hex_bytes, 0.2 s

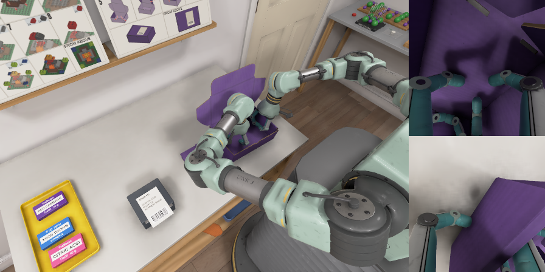R 269 818 656, -16 97 -17, -80 -23 -55, 7, tips 0 -18 129, 4 5 131, -8 4 130. L 156 819 603, 7 99 15, -99 8 -6, 44, tips 0 30 133, 26 -16 132, -26 -15 132. Base. Camera 1624, 2 80 59, 100 -2 0

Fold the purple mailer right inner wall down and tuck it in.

8057FB7F774A7FE7F9FFF80080080080580480F7FA7F280480080080080080080094480080080080180E7F6800800800800800800
